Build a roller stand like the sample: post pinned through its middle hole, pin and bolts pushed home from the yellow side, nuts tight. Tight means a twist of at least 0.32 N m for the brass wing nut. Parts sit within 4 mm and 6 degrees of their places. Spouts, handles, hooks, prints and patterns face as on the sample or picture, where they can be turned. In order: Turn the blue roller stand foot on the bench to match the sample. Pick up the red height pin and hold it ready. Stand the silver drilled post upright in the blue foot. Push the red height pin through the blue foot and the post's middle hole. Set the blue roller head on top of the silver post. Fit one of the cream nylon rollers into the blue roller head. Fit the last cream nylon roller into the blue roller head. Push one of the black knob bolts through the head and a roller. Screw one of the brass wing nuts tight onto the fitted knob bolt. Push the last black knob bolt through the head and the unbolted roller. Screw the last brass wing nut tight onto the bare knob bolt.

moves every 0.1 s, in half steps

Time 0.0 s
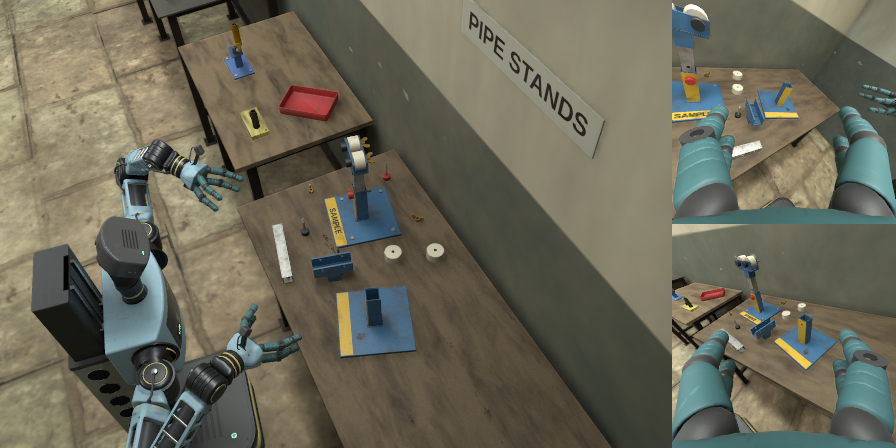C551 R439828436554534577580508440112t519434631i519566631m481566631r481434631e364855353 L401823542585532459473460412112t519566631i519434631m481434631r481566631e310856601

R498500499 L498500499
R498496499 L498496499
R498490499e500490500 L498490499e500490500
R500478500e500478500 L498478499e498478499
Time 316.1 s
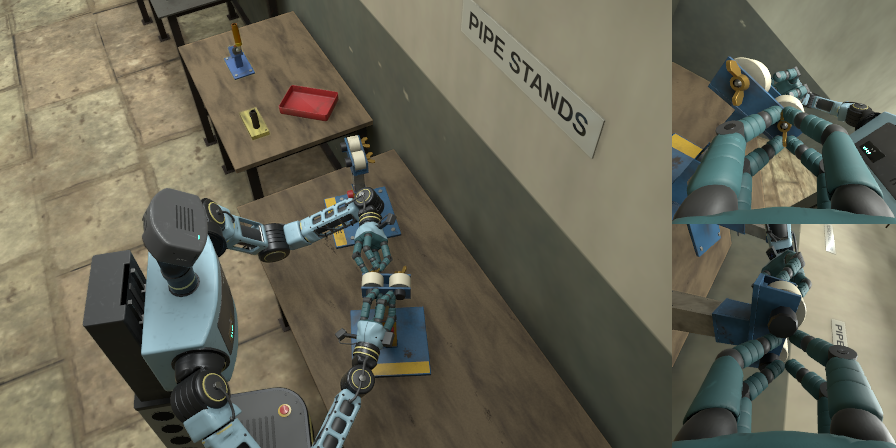C551 R505830456532490594471404499006t517490631i519513632m481509631r481493629e447837338 L499833478501501400425434499000t519505630i519491631m481495629r481508630e427859524

Rt502500500 L503500499499496449500
L503498499500496451500
L503498499499498466500
hold
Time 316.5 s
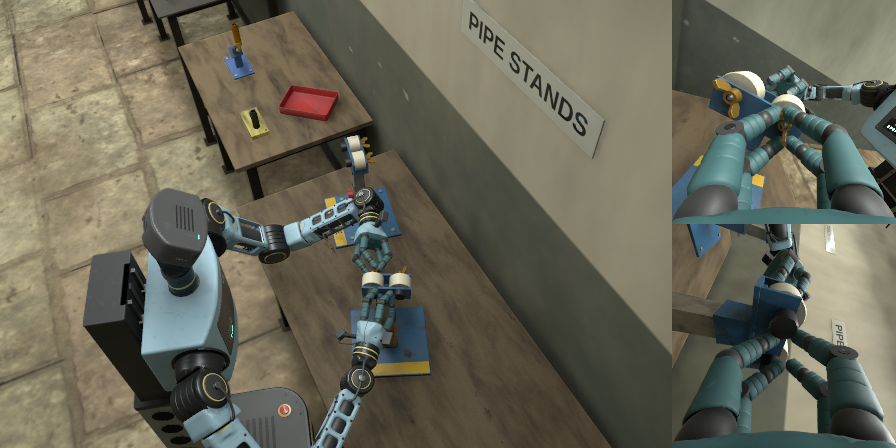C551 R505831456532490594471404499010t517488632i519515632m481510631r481493629e447837338 L499833479502501400411455498000t519505630i519491631m481494629r481508630e427859523

L503500499498498493500
hold
hold
hold
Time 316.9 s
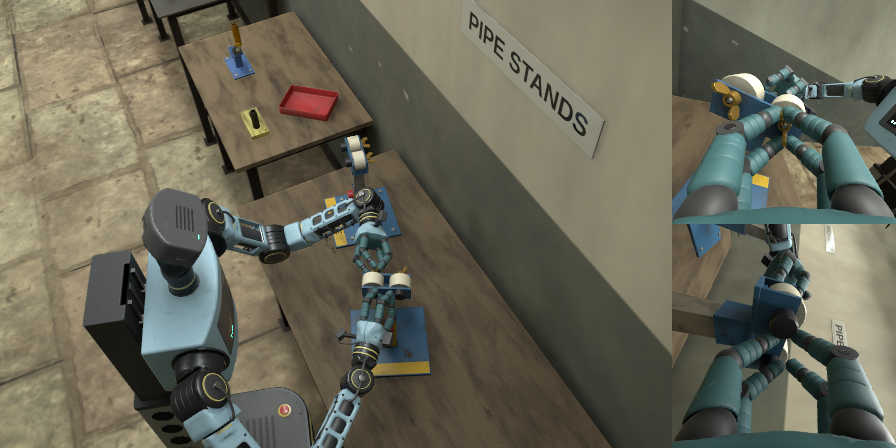C551 R505831456532490594471404499011t517488632i519515632m481510631r481493629e447837338 L499833479502501400409460498000t519505630i519491631m481494629r481508630e427859523

R490502503501498504500 L501498498500498483500
R490504503500498506500 L501498498499498466500
R490504503499498508500 L501500498499498453500
R490504503499498508500 L501500498499498449500
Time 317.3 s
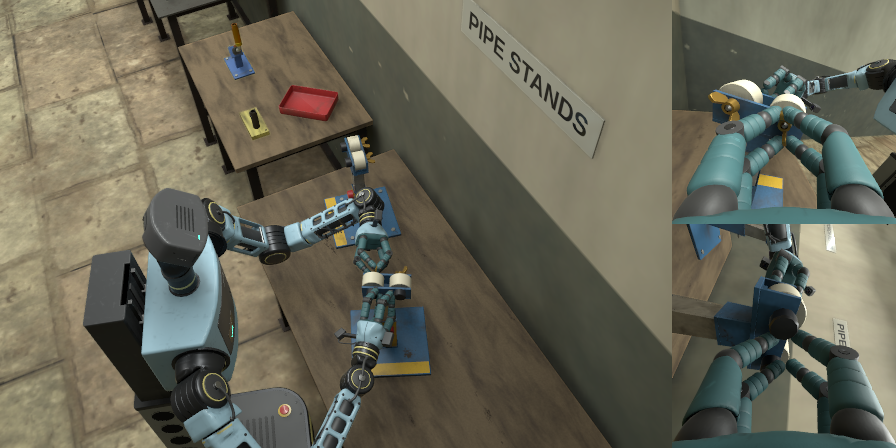C551 R505831456532491594474403499012t517487632i519515632m481510631r481493629e447836338 L500833479502500400403478498000t519505630i519491631m481494630r481508630e427859522

R490502503499498508500 L501498498501498449500
R493502502499498508500 L503498499501498449500
R493502502499498508500 L503498499501498448500e507502486
R490504503499498508500 L501498498501498449500
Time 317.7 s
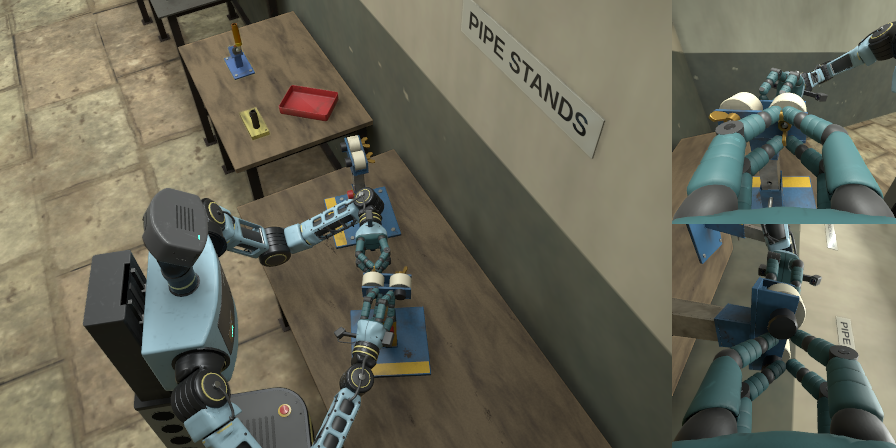C551 R505831456533492594478402499011t517487632i519514632m481510631r481494629e448835338 L500833479502500400400507498000t519504630i519491631m481494630r481508630e428859521

L501498498500500464500
L501498498500500481500
hold
R491502501
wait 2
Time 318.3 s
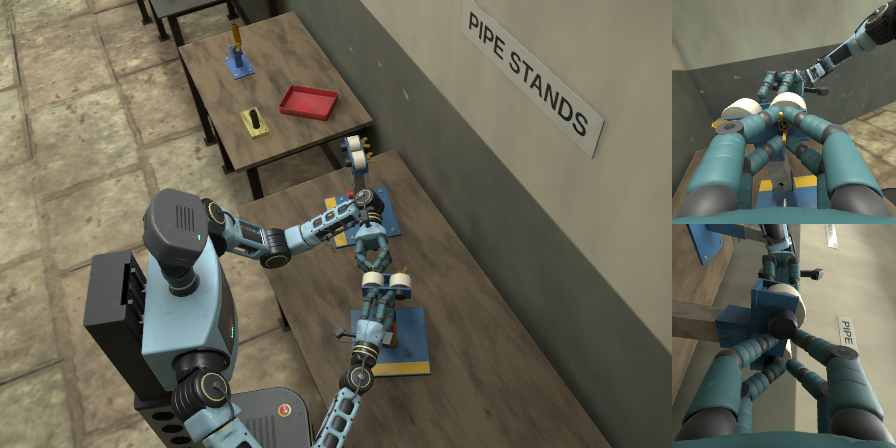C551 R505831456533493594479402500011t517487632i519515632m481510631r481495629e448834337 L500833479502499400402519498000t519504629i519491631m481494630r481508630e428860520

R489502502t501502499i500497499r500497501
R487504502t500501500i500501500r500501500
R485504501t500498500i500502500m500502500r500498500 L500498500
R483502500t501496500i500504500m500505500r500495500
R483500500t502491499i500507499m500511500r500488501
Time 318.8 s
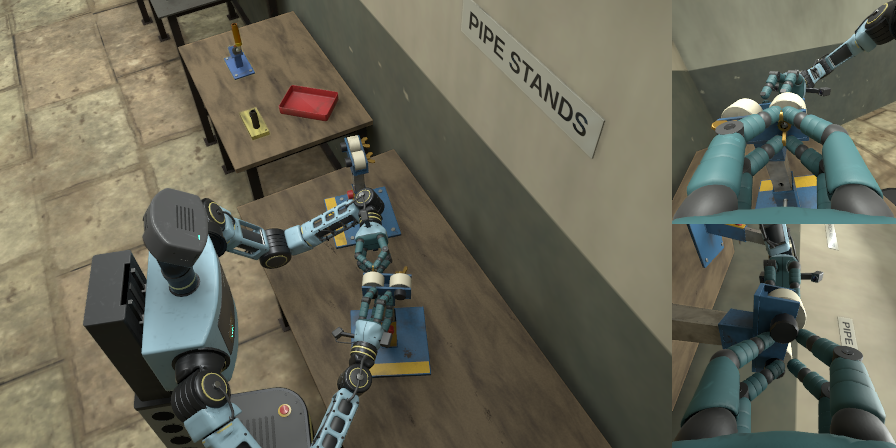C551 R503832456533493594480402500023t516482633i519520633m481513631r481492629e448835337 L500833479502499400402519498000t519504629i519491631m481494630r481508630e428860520

R485500501t502487498i500511498m500515500r500483502 Lt499474482m500536469
Rt502489497r500485502
Rt501495499i500503499 L499500502502498507500
Rt501501500i500499500r500495501 L499500502501498545500
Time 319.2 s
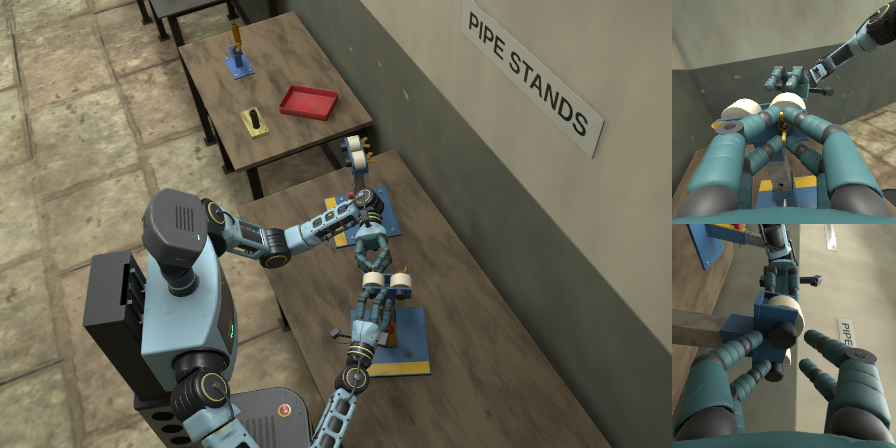C551 R502832456532493594480402499042t518471631i519528631m481526631r481476631e447835337 L500833479503499400401517497000t518505630i519491631m481494630r481507630e428860520

Rt500503501 L499500502499500587500
Ri500498500r500498500 L497500501497500618500
L497500501497500630500
Rt500501500 L496498501498500633500e497496516
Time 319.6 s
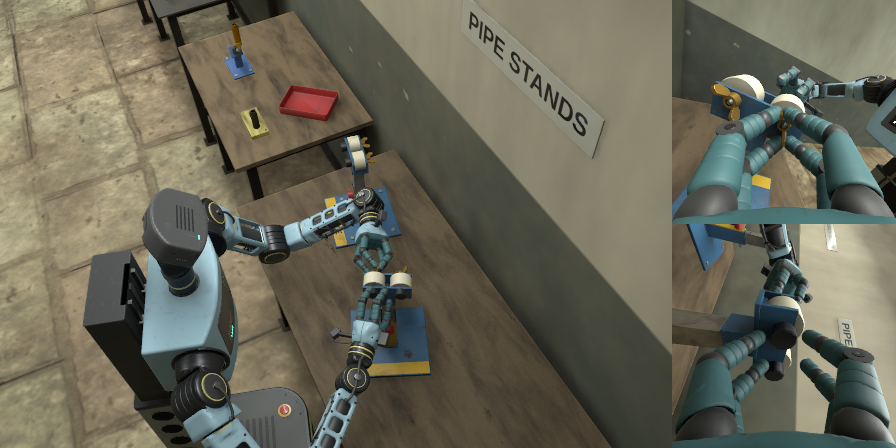C551 R502832456532493594480402500037t518473631i519527631m481526631r481474631e447835337 L500833479503500400412452498000t518505630i519491631m481494630r481507629e427859523

L496498501497500635500
L497498501495498634500
L497498501495498636500
L496498501495498634500
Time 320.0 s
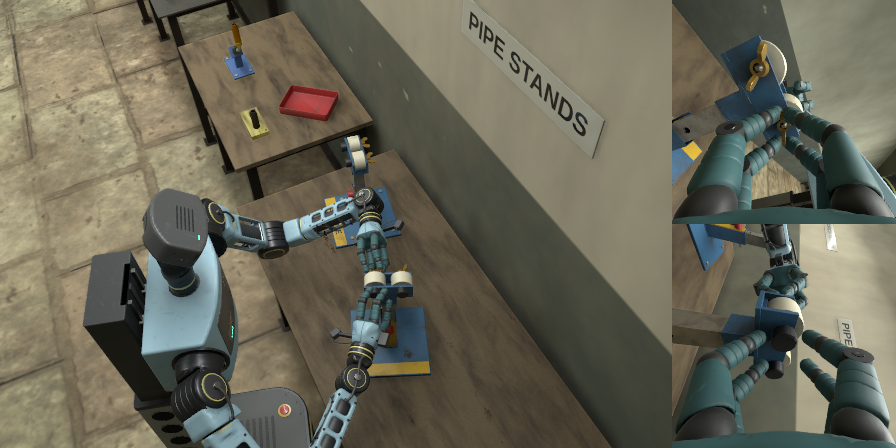C551 R502832456532493594480402499037t518474631i519526631m481526631r481474631e447835337 L500833479503500400473404499000t518505630i519492631m481494630r481507629e426858526

L496498501495500634500e497492520
L497498501495500634500
L498498499495500628500
L497498501498498590500
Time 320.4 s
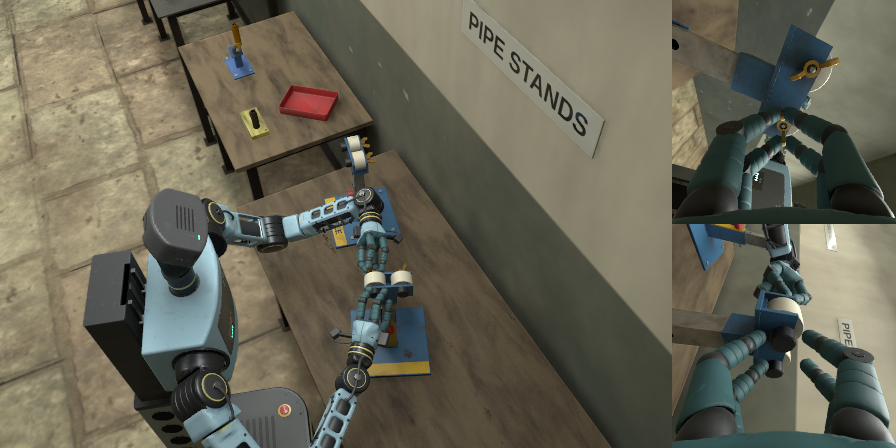C551 R502832456532493594480402499037t518474631i519526631m481526631r481474631e447835337 L500833479502500400548412501000t518505630i519492631m481494630r481507630e426857530

L497498501498498548500
L497498501
L497498501499500504500
hold
hold
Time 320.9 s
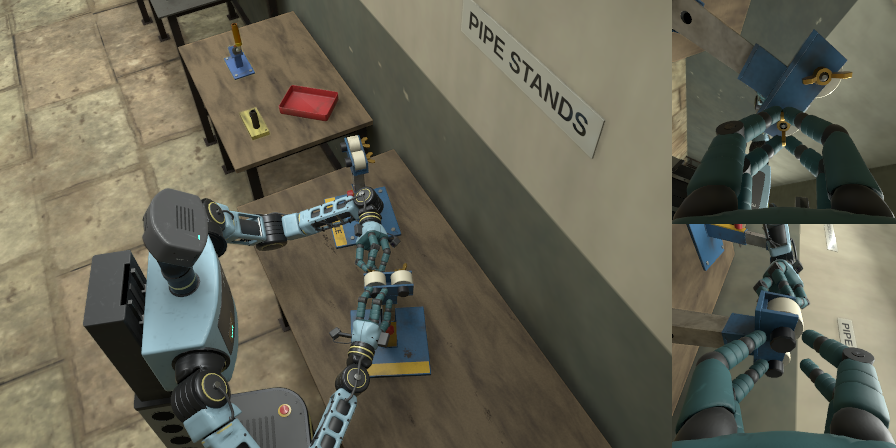C551 R502832456532493594480402499037t518474631i519526631m481526631r481474631e447835337 L500833479503501400559419501000t518505630i519492631m481494630r481507630e425856531

R503498499501500496500 Lt500473482m500538468r500462469
R505498498501500492500
R510498497501502490500
R509498499500502489500
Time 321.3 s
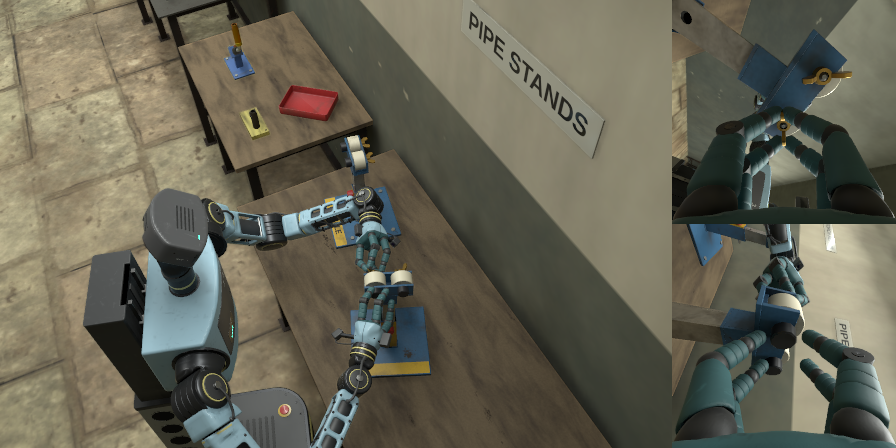C551 R503832456532491594476403499037t518474631i519526631m481526631r481474631e447836337 L500833479503501400559419501000t519505630i519492631m481494630r481507630e425856531

R504498499501502492500
hold
R498498499501500498500
hold
hold
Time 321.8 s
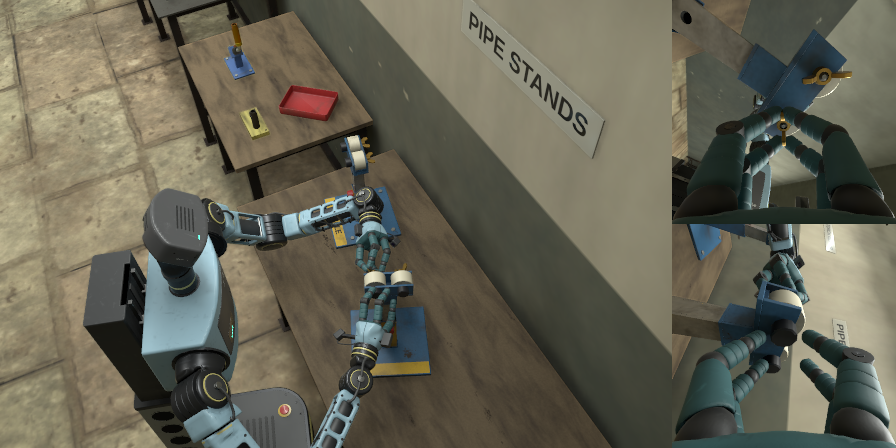C551 R504831456532490594473404499037t518474631i519526631m481526631r481474631e447837338 L500833479503501400559419501000t519505630i519492631m481494630r481507630e425856531

hold
Rt500512500i500488500m500488500r500511500
Rr500512500
Rt500512500i500487500m500487500r500512500
Rt500506497i500490496m500493497r500506497
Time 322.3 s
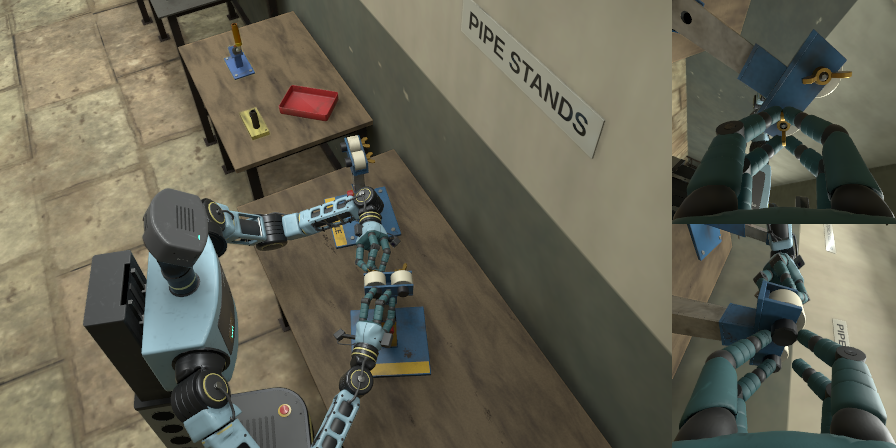C551 R504831455532490594473404499025t518481633i519521633m481516631r481484631e447837338 L500833479503501400559419501000t519505630i519492631m481494630r481507630e425856531

Rt500518491i500472486m500479488r500520489
Rt500528484i500459473m500468477r500532478
Rt500531482i500457470m500469477r500531478
Rt500530483m500475481r500526481
hold
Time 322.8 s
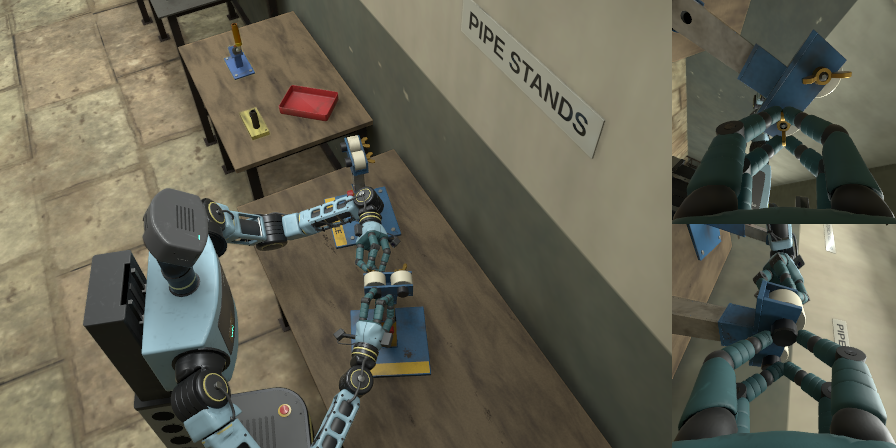C551 R504831456532490594473404499022t518482630i519519631m481504625r481495625e447837338 L500833479503500400559419501000t519505630i519492631m481494630r481507630e425856531

Rr500525482
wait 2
L498498499500500489500
L498498499500500477500
R497500501 L496498499500500468500
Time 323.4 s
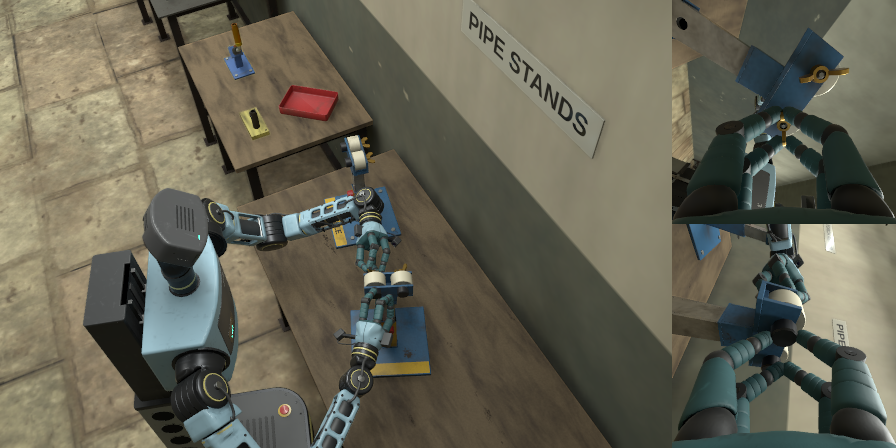C551 R504831456532490594473404499022t518481630i519519631m481504625r481495626e447837338 L500832479502500400553415501000t519505630i519491631m481494630r481507630e425856531

L496498499501498466500
L496500499500498475500
Lt500474483r500461468
hold
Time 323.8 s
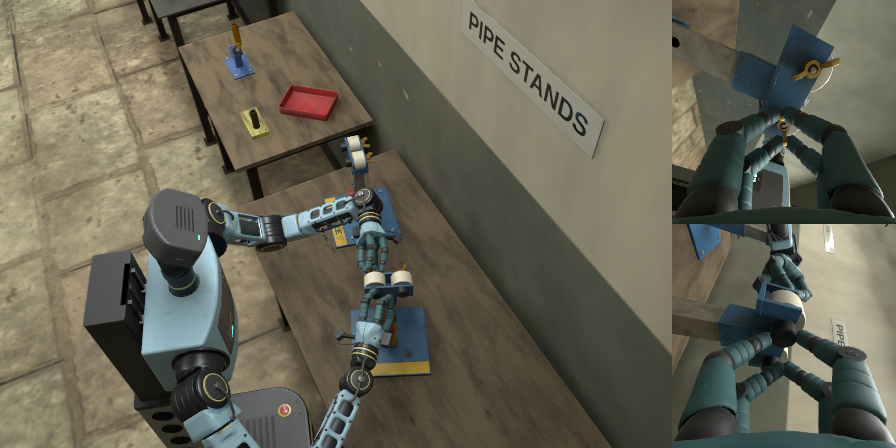C551 R504831456532490594472404499021t517481630i519519631m481504625r481495626e447837338 L500833478503500400542409501000t519505630i519491631m481495630r481508630e425857530

hold
L498498499
hold
L498498499500500494500
L498498499500500487500
L498498499500500481500
L498500499499500478500
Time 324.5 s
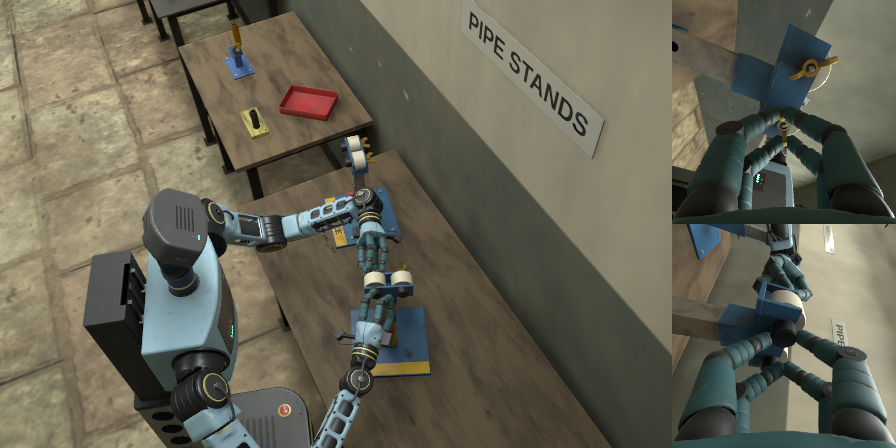C551 R504831456532490594472404499021t517481630i519519630m481504625r481495626e447837338 L500833478503501400538407501000t519505630i519491631m481495630r481508630e425857530

L498500499498500480500
Rt502530484i499458472
Ri499458472 L498498499501500492500
Ri499458472
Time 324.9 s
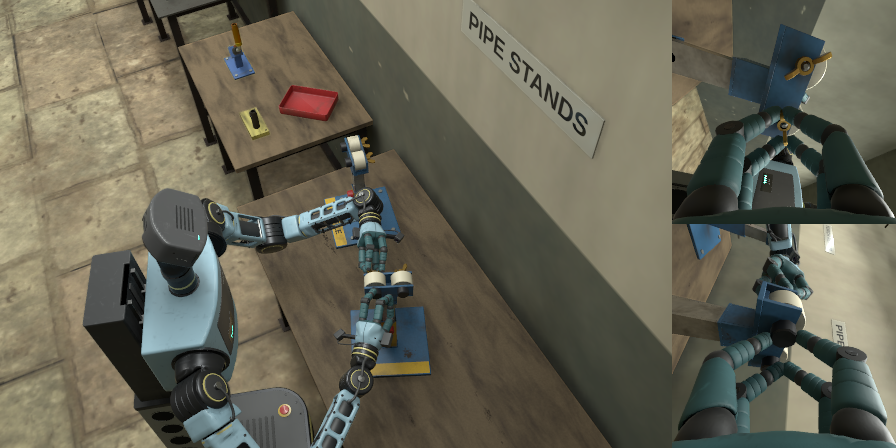C551 R504831456532489594472404499021t517481630i519519630m481504625r481495626e447837338 L500833478503500400531405501000t519504630i519491631m481495630r481509630e425857530

Ri498458472 Lr501460467
Ri498458472
Ri498458472 L498498499499500496500
Ri498458472 L498498499500500489500t499475484m501536469r501460466
Ri498458472 L496498499500500483500
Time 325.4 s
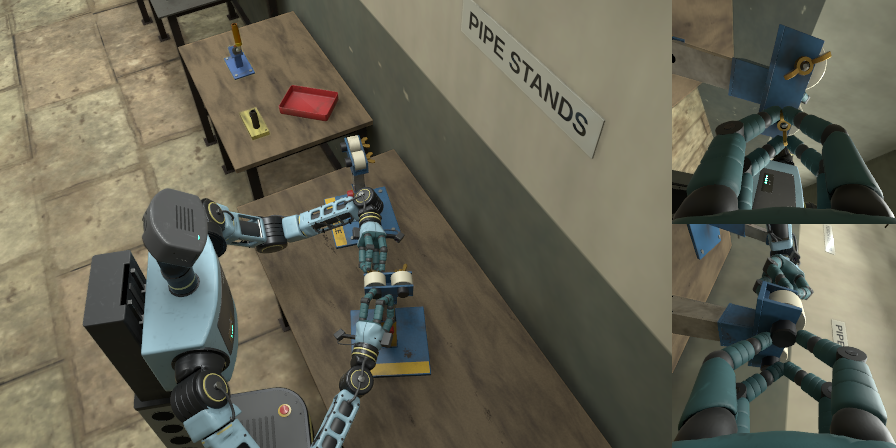C551 R504831456532489594472404499021t517481630i519519630m481504625r481495626e447837338 L500833478503500400530405500000t519504630i519491631m481495630r481509630e426857530

Ri498458472 L496500499499500478500e505504487
Ri498458472 L496500499500500477500
Ri498458472 L498498499500500483500
Ri498458472
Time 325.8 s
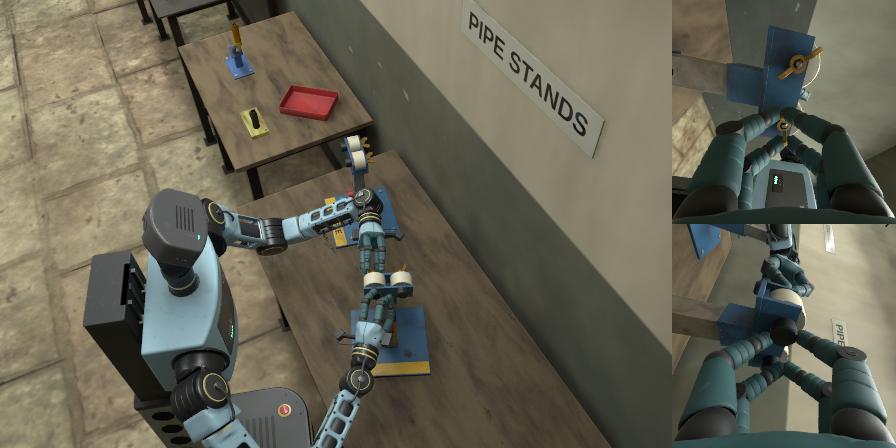C551 R504831456532490594472404499021t517482630i519519630m481504625r481495626e447837338 L499833478503500400519402500000t519505630i519491631m481495630r481508630e426858528

Ri497458472
Ri497458472
Ri497458472
Ri497458472
Rt501516494i498476489m500486492r500514492 L497498501499500502500
Rt500501500i500501500m500499500r500499500 L497498501500500511500
